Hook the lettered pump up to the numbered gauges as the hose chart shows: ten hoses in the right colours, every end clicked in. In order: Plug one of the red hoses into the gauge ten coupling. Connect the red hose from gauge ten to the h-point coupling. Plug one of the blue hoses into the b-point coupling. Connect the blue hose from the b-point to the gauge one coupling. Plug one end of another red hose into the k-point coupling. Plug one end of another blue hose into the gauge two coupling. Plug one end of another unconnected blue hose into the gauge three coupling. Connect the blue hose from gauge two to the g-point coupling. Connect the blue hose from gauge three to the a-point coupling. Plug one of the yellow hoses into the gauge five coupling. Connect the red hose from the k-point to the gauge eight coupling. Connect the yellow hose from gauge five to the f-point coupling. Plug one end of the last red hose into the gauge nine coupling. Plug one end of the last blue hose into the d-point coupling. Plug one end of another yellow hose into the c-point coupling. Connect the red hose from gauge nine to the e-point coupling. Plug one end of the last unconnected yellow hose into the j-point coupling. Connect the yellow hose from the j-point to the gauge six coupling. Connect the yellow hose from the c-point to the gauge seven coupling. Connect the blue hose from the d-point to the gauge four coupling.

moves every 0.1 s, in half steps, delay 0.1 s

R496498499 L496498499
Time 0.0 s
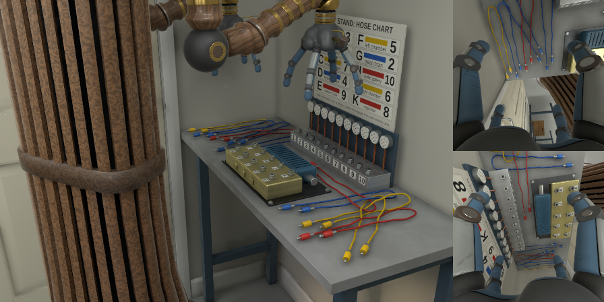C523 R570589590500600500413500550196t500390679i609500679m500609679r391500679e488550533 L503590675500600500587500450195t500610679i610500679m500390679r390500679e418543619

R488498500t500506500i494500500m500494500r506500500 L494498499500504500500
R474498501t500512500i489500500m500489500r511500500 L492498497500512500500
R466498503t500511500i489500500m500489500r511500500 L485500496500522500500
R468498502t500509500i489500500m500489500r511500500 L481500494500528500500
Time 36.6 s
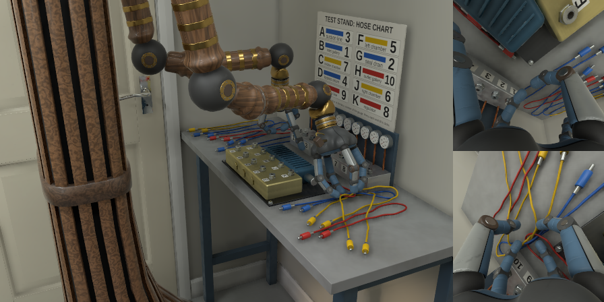C523 R583653549526585454478552583053t500464679i536500679m500536679r464500679e491568511 L545644641503599517410510457018t500519663i646500658m500481663r354500658e440569613

L507516475482504484500
L506512481486504488500
Rm501502501 L502508486493502491500
L501506490
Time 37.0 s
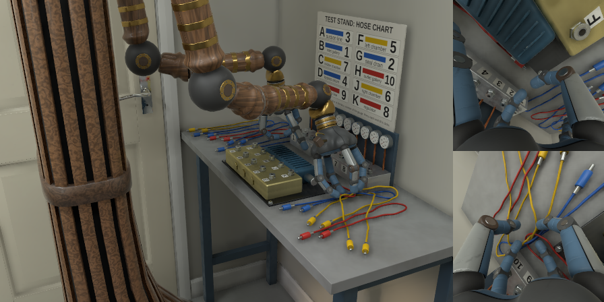C523 R583653549526585454478552583053t500464679i536500679m500536679r464500679e491568511 L547647636513599505410514458018t500519663i646500658m500481663r354500658e435570613

L501504492498500498500
L501504494
hold
hold
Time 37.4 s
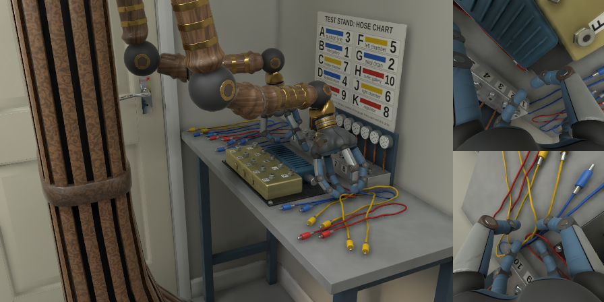C523 R583653549526585454478552583052t500464679i536500679m500536679r464500679e491568511 L547648634515599504411515458018t500519663i646500658m500481663r354500658e434570612

hold
L501516490
L506534483
L506538483
L502532488
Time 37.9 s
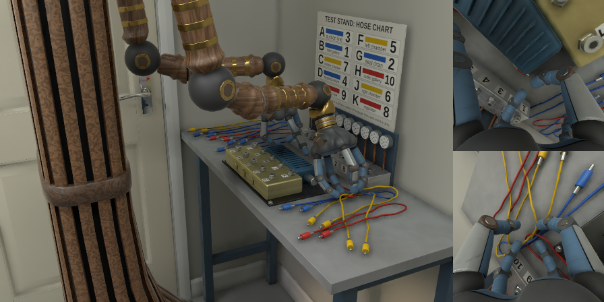C523 R583653549526585454478552583052t500464679i536500679m500536679r464500679e491568511 L548652632515599504410515458018t500519663i646500658m500481663r354500658e435570612

L499526494
L498520498
L498518498
L498516498
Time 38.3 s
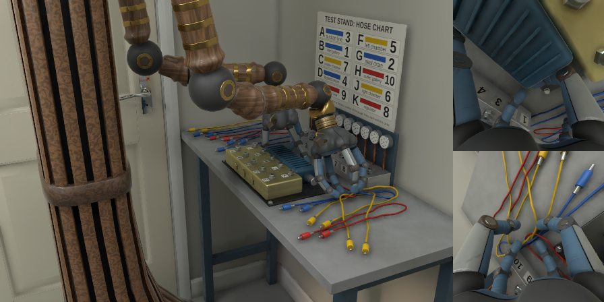C523 R583653549526585454478552583052t500464679i536500679m500536679r464500679e491568511 L548659631514599504410515458018t500519663i646500658m500481663r354500658e437570613

L498510500
L500506500
Lt500503504
Lt500504504
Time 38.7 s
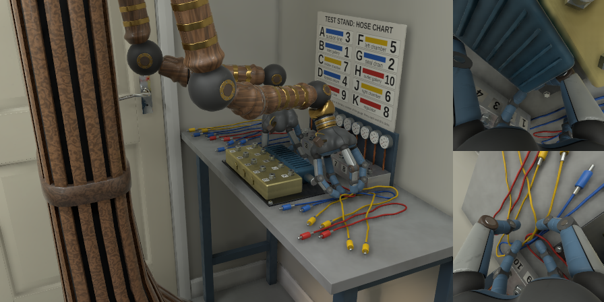C523 R583653549526585454478552583052t500464679i536500679m500536679r464500679e492568512 L548660631514599504410514458015t500516660i646500658m500481663r354500658e437570613

Lt500501504m500503500
Lt500498503m500506500
hold
Lt500498502m500506499
Lt500498503m500506500
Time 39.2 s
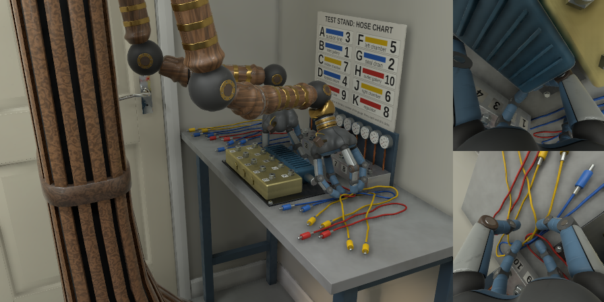C523 R583653549526585454478552583052t500464679i536500679m500535679r464500679e492568512 L548660631514599503410514458007t500513660i646500658m500486664r354500658e437570613

Rm500503501 Lt500498503m500506500
Lt500503503m500501500
Lt500497497i498500502m500511490r503500502
Lt500491491i495500505m500521479r506500505
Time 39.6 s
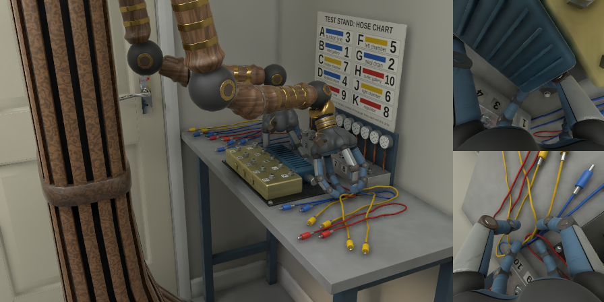C523 R583653549526585454478552583052t500464679i536500679m500536679r464500679e492568512 L549660631514599504410515458001t500510661i646500658m500489665r354500658e437570613

Lt500484487i491500507m500528473r508500506
Li491500507r508500506
Li492500506r508500506
Li492500506r508500506
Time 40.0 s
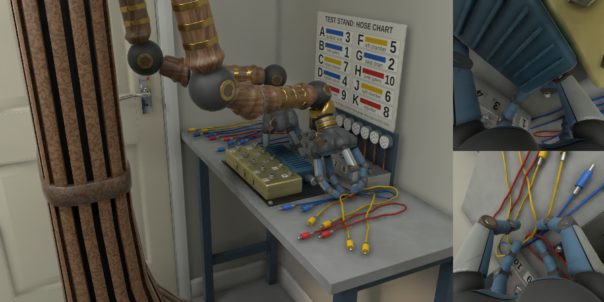C523 R583653549526585454478552583052t500464679i536500679m500536679r464500679e492568512 L549660631514599504410515458000t500509660i638500664m500490663r358500661e437570613

Li492500505r508500506
Li492500505
hold
L498498500i492500505
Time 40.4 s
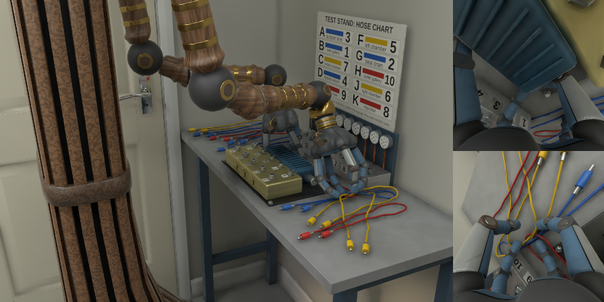C523 R583653549526585454478552583052t500464679i536500679m500536679r464500679e492568512 L549660631514599504411515458000t500509660i634500667m500490663r359500662e437570613

L498492500
Rm500504501 L500484500t500484486i492500505m500528472r508500506
Rm499504501 L500476502i492500505r508500505
L500464502i491500505r508500505
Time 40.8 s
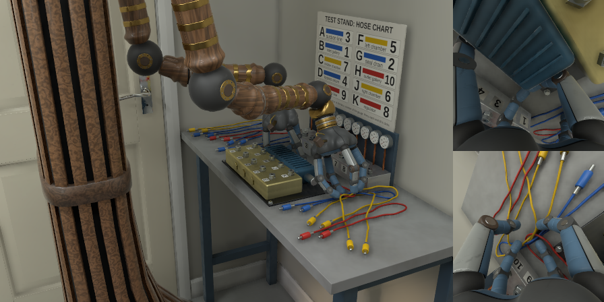C523 R583653549526585454478552583052t500464679i536500679m500535679r464500679e491568511 L549659631515599504411515458000t500509661i627500671m500490663r365500666e437570613

L502454502r508500505
L502454502r508500505
L502458502i497500501m500529472r509500505
L502474502r509500504
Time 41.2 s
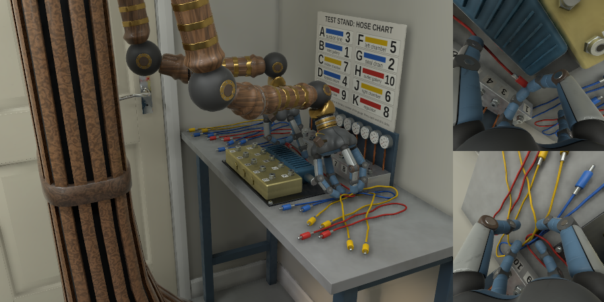C523 R583653549526585454478552583052t500464679i536500679m500536679r464500679e491568511 L549650631515599504410515458000t500509661i619500676m500490663r375500672e436570612

Li497500501r507500503
hold
hold
R498484498m499504502 L497474490
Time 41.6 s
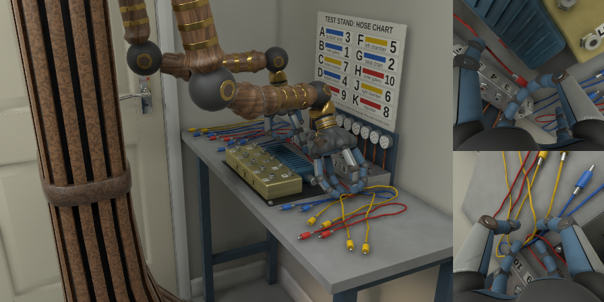C523 R583653549526585454478552583052t500464679i536500679m500536678r464500679e491568511 L550647632515599504410515458000t500509661i616500677m500490664r383500676e436570613

R498468498 L497446480
R494456499m500499500 L496430470498502500500
R490448497500500500500m501497499 L495426460492504499500
R483440496 L496434452480508499500
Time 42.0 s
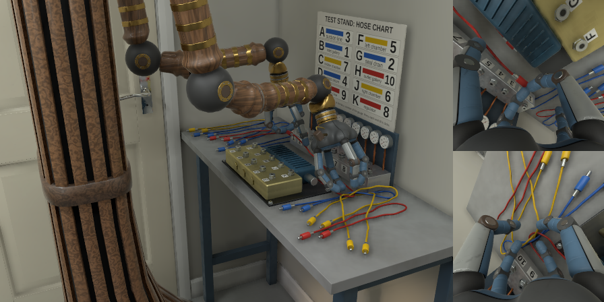C523 R583647549526585454478552583056t500464679i536500679m499539680r464500679e489569511 L549637628515599503410515458000t500509661i616500677m500490664r384500676e435570612

R481436496502502502500 L497450448471514498500
R480432499507506505500 L498466452467516496500
R478432499511510507500 L498478454465516497500
R480444501515512508500 L498484456465516497500
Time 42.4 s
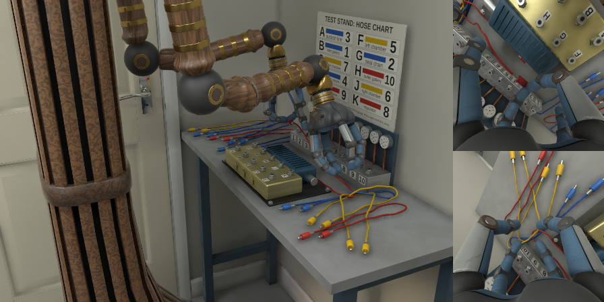C523 R579633549524587457478548585053t500464679i536500679m500536679r464500679e485569509 L549625617516597484407510464000t500509661i616500677m500491664r384500676e435570612

R482458502517514510500 L496486456465514497500
R484466502519514510500 L496486456465514497500
R484470502521514509500 L496486456465516497500
R486474502522514511500 L496488456463516497500
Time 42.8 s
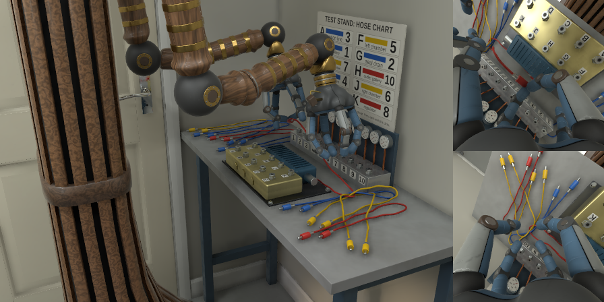C523 R575623550515593467484535592053t500464679i536500679m500536679r464500679e483570507 L548622606515589458404504473000t500509661i616500677m500490664r384500676e436570613

R486474504520514511500 L496486456465516497500
R486476504519516510500 L498482456469514496500
R486476502521514509500 L500480458473510498500
R486476502521514509500 L499476462484506498500
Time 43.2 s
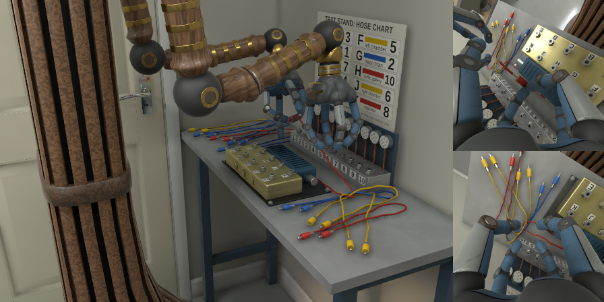C523 R572618551506598482493519598053t500464679i536500679m500536679r464500679e483570506 L547618595511576436401500484000t500509661i616500677m500490664r384500676e439570614

R484476502523514509500 L500472468492504499500
R484476502523514507500 L500482482
R486476502523514505500 L499494494
R484478504523514507500
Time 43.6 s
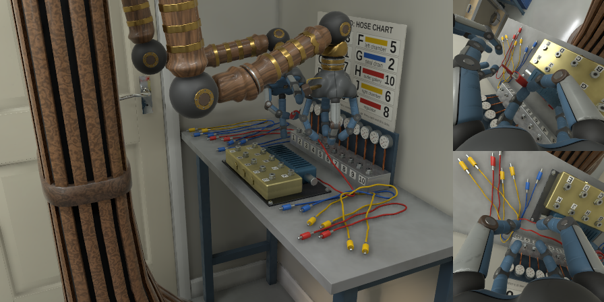C523 R568613553499600499503501600053t500464679i536500679m500536679r464500679e481570505 L548613589509571430401500487000t500509661i616500677m500490664r384500676e440569614

R484478504523514507500
R486476502523514507500
R484476502523514509500
R484478502523514509500
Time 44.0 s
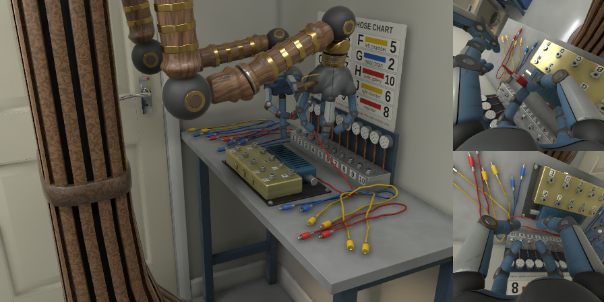C523 R565608554495598517514484598053t500464679i536500679m500536679r464500679e477570503 L548613589509571430401500487000t500509661i616500677m500490664r384500676e440569615

R484478504521512509500
R484478504522512511500
R486478502522514511500
R484478504522514511500
